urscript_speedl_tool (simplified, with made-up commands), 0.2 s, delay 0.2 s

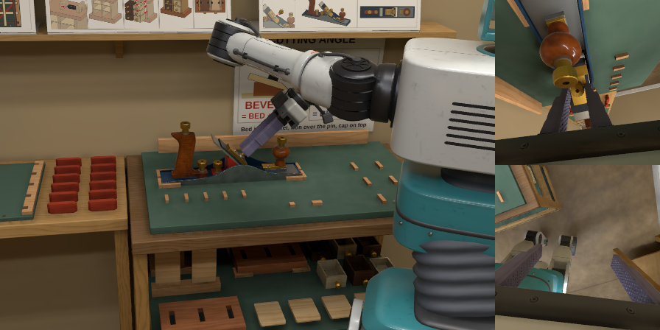R 682 380 1104, 0 100 0, 96 0 -27, 128. L 22 587 1361, -70 71 -14, 13 -6 -99, 27. Base. Camera 682, 2 42 91, 100 -4 0

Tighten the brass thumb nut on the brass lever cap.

right: speedl(in_tool([0.000, 0.000, 0.000, 0.00, 0.00, 0.00]), a=5)
right: rq_move(0)
left: speedl(in_tool([0.004, 0.009, 0.001, 0.00, 0.01, -2.23]), a=5)
left: rq_move(201)
set_base([0.000, 0.000, 0.00])
